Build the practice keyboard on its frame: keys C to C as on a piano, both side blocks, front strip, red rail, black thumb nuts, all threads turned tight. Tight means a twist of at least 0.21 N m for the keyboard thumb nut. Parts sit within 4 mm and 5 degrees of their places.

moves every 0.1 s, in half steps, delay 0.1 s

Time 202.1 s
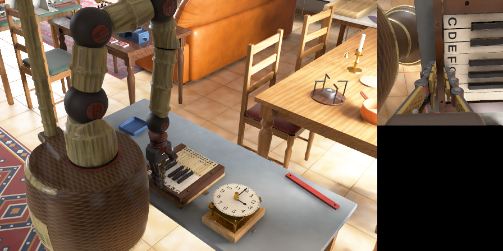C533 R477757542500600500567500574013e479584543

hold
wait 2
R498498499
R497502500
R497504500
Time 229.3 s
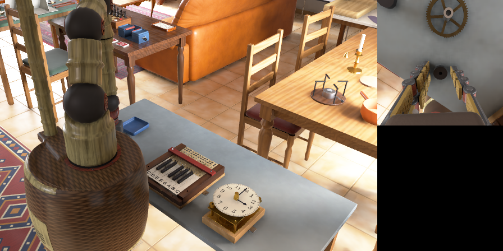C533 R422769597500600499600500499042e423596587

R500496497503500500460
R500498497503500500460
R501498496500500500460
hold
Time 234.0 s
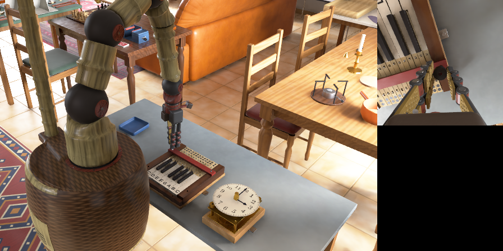C533 R487750598500600499446501584025e470581569

hold
R498498499
R497500500
R497504500
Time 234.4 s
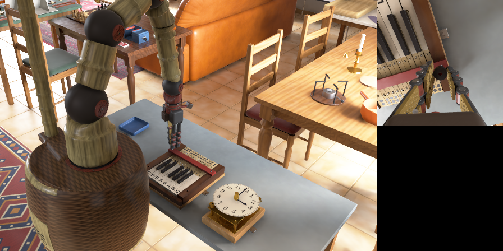C533 R488750598500600499446501584025e470581569

R498506499
R500508497
R500508497
R500508497
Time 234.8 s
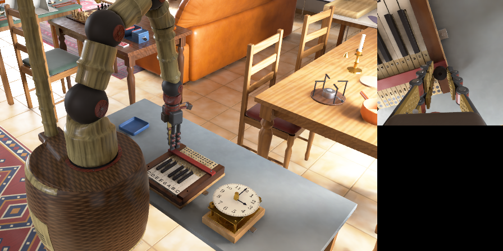C533 R487752598500600499446501584025e470583571

R498508499
R498506499
R500496497
hold
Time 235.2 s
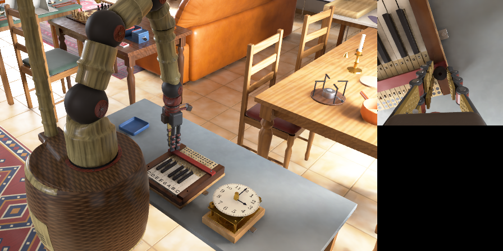C533 R487753598500600499446501584025e470584571

hold
hold
hold
hold
R500498500
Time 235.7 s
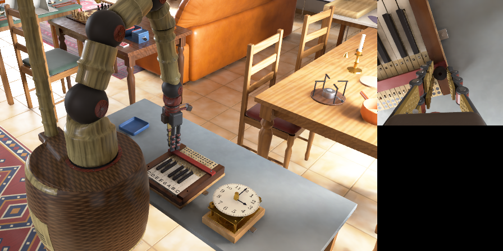C533 R487753598500600499446501584025e470583571

hold
R502500501
R500500500
R498500499
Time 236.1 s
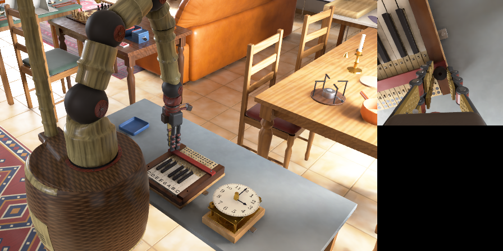C533 R487753599500600499446501584025e470584571

R498500496
R496500495
R498500493
hold
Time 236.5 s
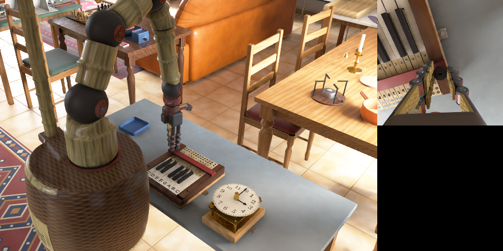C533 R487753599500600499446501584025e470584571

R500502493
hold
R502502494
R502502497
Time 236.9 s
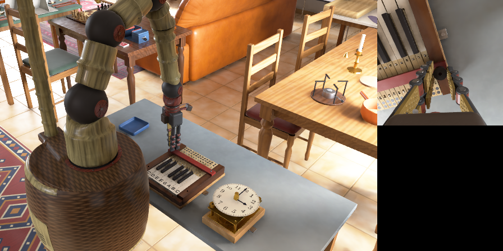C533 R487753598500600499446500584025e470584571

R501502498
R498504499
R498506499
R500498497
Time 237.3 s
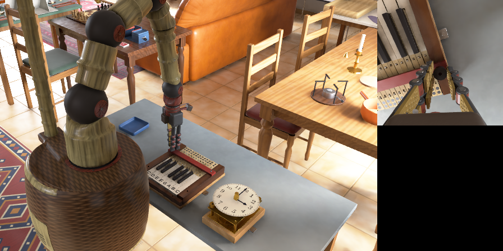C533 R487753598500600499446501584025e471584571

R501498498
hold
hold
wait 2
R500494497
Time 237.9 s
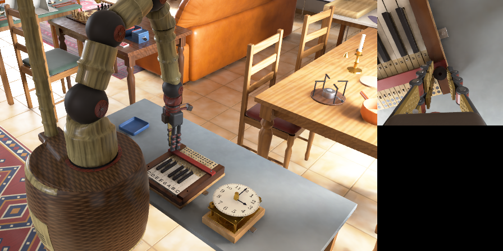C533 R488753599500600499446501584025e471584571

R500490497
R498486499
R500486497
hold
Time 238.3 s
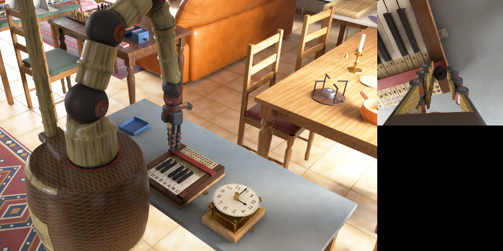C533 R487751599500600499446501584025e470583571

hold
hold
hold
R497498498
R494500495
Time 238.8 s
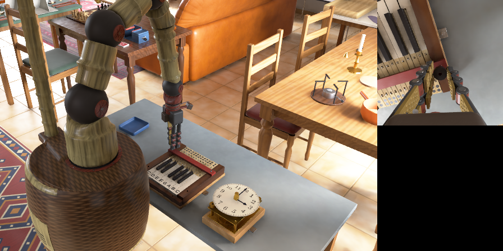C533 R488751599500600499446501584025e470582570

R494504495
R498506496
R501506498
R501506498
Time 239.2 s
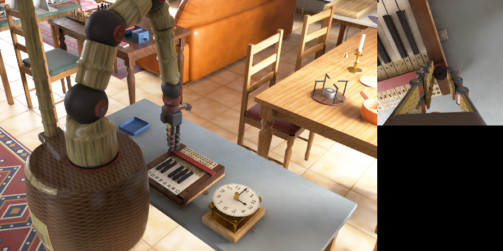C533 R487752598500600499446501584025e470583571

R500506497
R500496497
hold
hold
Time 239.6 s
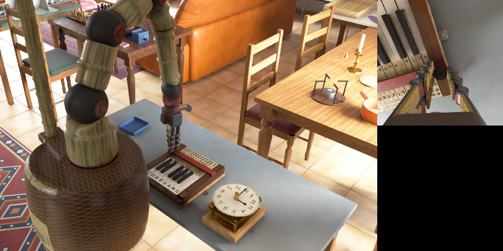C533 R487753598500600499446501584025e470584571

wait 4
R501498498
R501500498
R500500500
hold
R498500499
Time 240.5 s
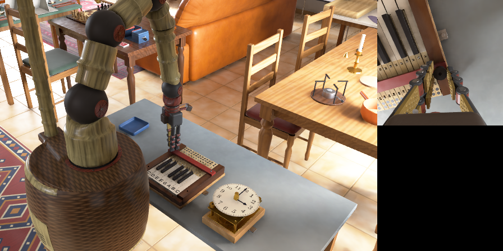C533 R487753598500600499446501584025e470584571

R497500498
hold
R498500496
R501500496
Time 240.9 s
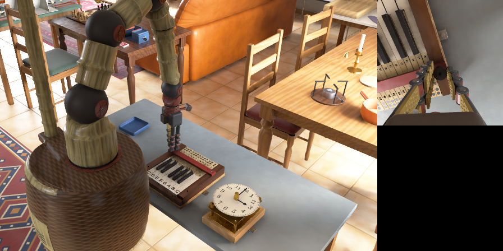C533 R487753598500600499446501584025e470584571

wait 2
R501496498
hold
R502498501
R500500500
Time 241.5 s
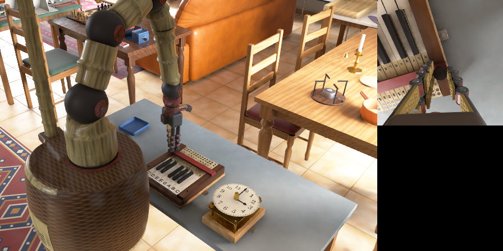C533 R487753598500600499446501584025e470584571

R500502500
R500500500
hold
hold
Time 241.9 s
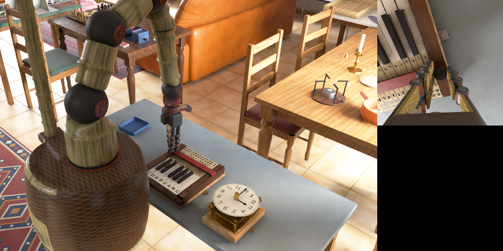C533 R487754598500600499446501584025e470585572

R500500500500544500500
R500500500500588500500
R501500498500608500500
R501500498501610498500
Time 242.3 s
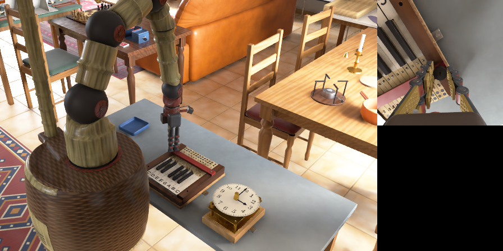C533 R487754598499600499473501596025e470585572

R500500497501612498500
R500500497500612500500
R501500496500610500500
R501500496500610500500
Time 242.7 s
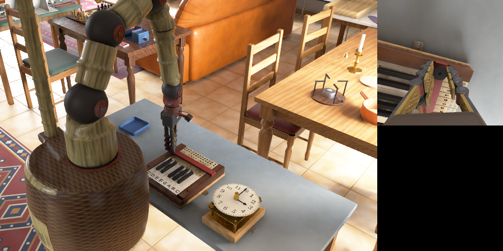C533 R487754598499600499550501587025e471585572

R499500494500610500500
R499500494500610500500
R499500494500612500500
R498500493498612499500
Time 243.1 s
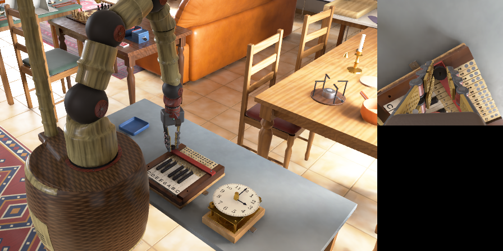C533 R487754599499600500597501525025e471585571

R498500493498610499500
R498500493500610500500
R495500494500610500500
R495500494500610500500
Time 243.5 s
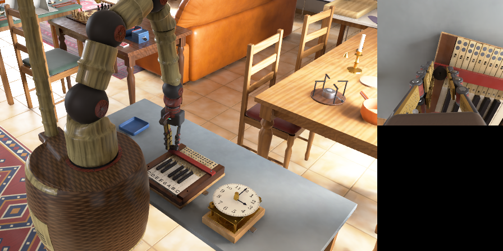C533 R487754599499600500586500448025e471585571

R495500494500610500500
R494500495500610500500
R494500495500610500500
R494500495500610500500
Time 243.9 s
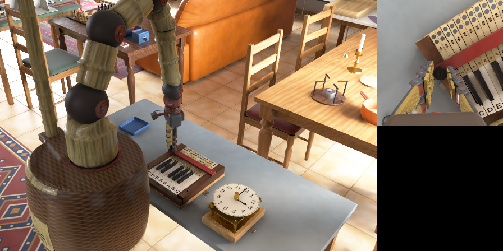C533 R488754598500600500523500403025e471585571

R494500498500610500500
R494500498499610502500
R494500498499610502500
R494500498500610500500
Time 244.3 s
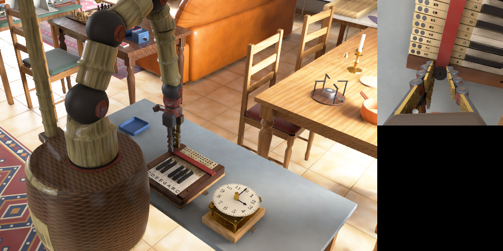C533 R488754598500600499447500415025e470585571

R494500501500610500500
R494500501502610501510
R496500499502610501500
R497500500500604500500
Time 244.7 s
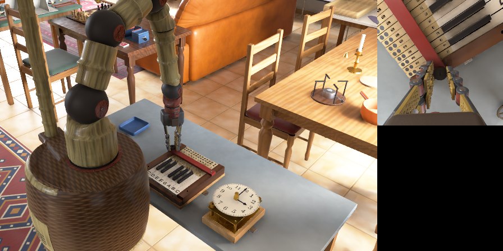C533 R487754598500600499402500478025e470585571

R497500500500566500500
R498500499502526501500
hold
hold
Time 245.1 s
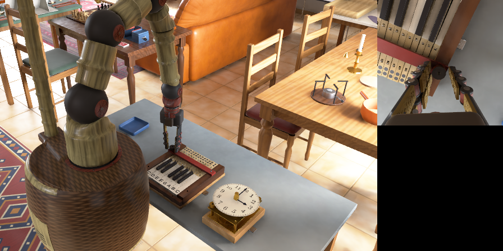C533 R487755599500600499404500527035e470585572

hold
R498496499
hold
hold
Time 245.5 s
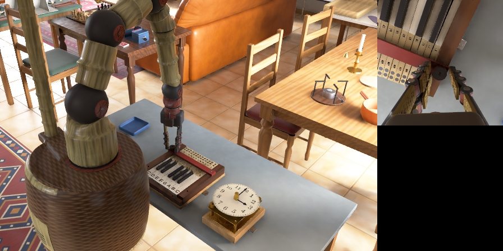C533 R487755598500600499404500528035e470585571

hold
R500496497500454500500
R500496497500408500500
R500496497500388500500
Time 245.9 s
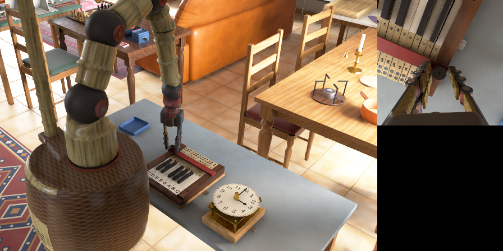C533 R487755598500600499401500516035e470585571

R500498497500388500500
R500498497500388500500
R500496497500388500500
R500496497502388501500
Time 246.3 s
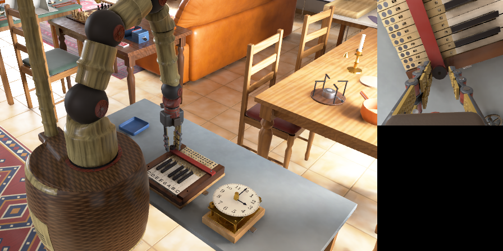C533 R487755598500600499421499439035e470585571

R500496497502388501500
R501496496500386500500
R501496498500386500500
R500496497500388500500
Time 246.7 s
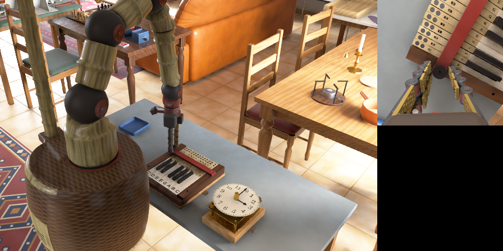C533 R487754598500600500490500400035e470585571

R500498497500388500500
R500496497500388500500
R500496497499388502500
R501496498500386500500
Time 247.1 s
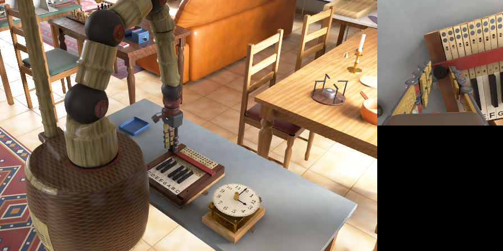C533 R487754598500600500566500425035e470585571

R501498498500386500500
R500498497500388500500
R500496497500388500500
R498496496500388500500
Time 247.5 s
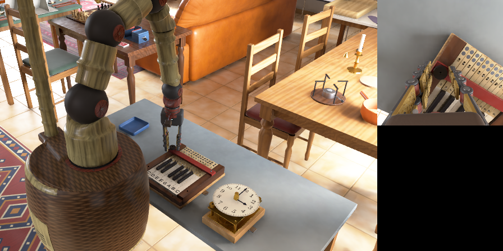C533 R487754598500600499600500497035e470585571

R500496497500388500500
R500498497500386500500
R500496497502386501500
R500496497502388501500
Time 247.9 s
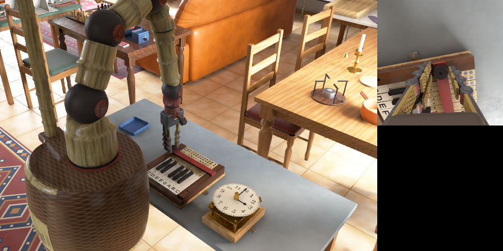C533 R487754598500600499570501571035e470585571

R500496497500388500500
R498498499500386500500
R498496499500388500465
R500496497500388500500
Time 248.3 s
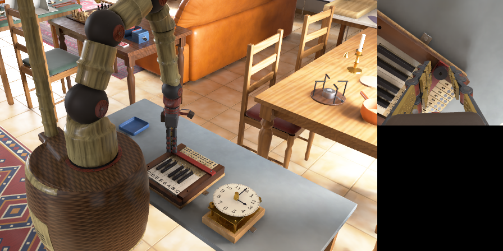C533 R487754598500600499495501600035e470585571

R500496497500402500500
R500498497500478500500
R500498497500562500500
R500498497500604500500
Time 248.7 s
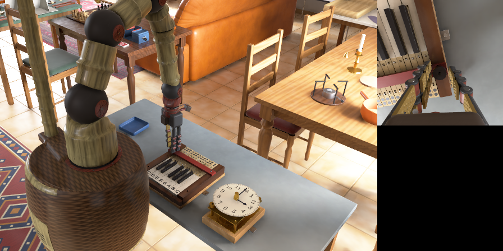C533 R487754598500600499443501582034e470585571

R500496497500612500500
R500496497500614500500
R501496496500614500500
R499496494500614500500
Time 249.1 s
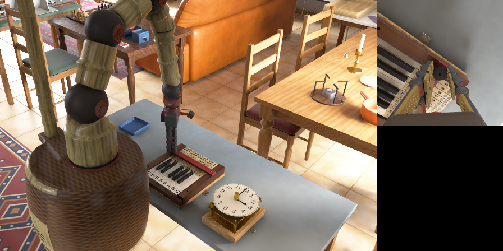C533 R487754598499600499518501598025e470585571

R499496494500614500500
R499496494498612499500
R499496494498612499500
R498496493500614500500
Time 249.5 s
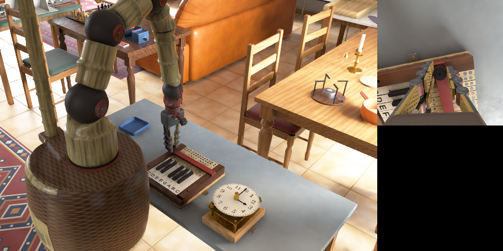C533 R487754599499600499584501554025e470585571

R496496495500614500500
R496496495498612499500
R496496495498612499500
R495496494500614500500
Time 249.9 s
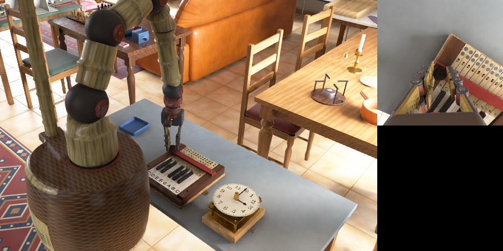C533 R487754599499600500597500475025e470585571

R494496495500614500500
R495496496500612500500
R495496496500612500500
R495496496500614500500
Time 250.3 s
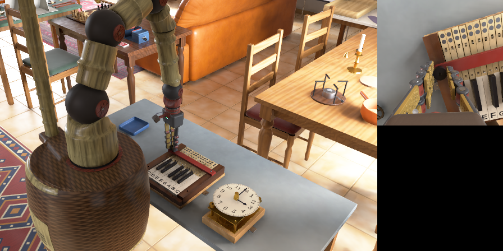C533 R488755598500600500547500412025e470585571

R494496498500614500500
R494496498499612502500
R496496499500612500500
R496496499500612500500
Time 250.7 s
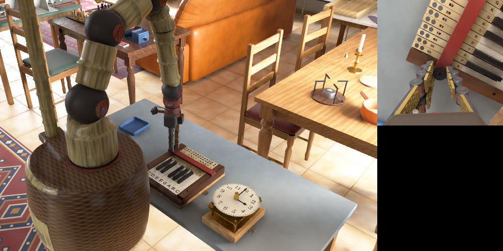C533 R487755598500600499468500405025e470585571

R496496499502612501500
R496496499502614501500
R497496500502614501510
R497496500500612500500
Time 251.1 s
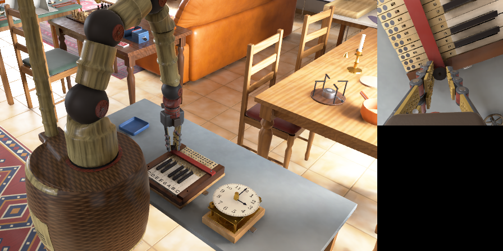C533 R487755598500600499409500459025e469586570

R497496500500606500500
R497496500502568501500
R500498497503526500500
hold
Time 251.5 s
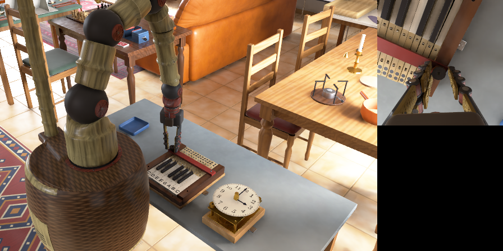C533 R486755598499600499404500527035e469586570

hold
hold
hold
R501496498500454500500
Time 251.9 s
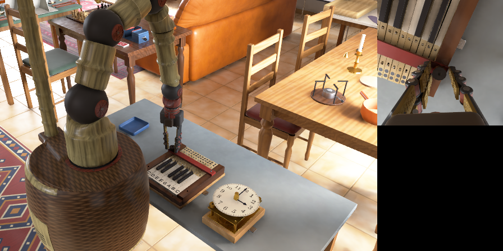C533 R487755598500600499404500529035e470586570

R501496498500408500500
R500496497500388500500
R500496497500386500500
R500496497500386500500
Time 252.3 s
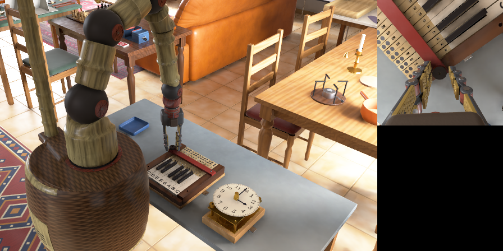C533 R487755598500600499405500468035e470586570

R500496497500386500500
R500498497499388502500
R500498497499388502500
R500498497500386500500
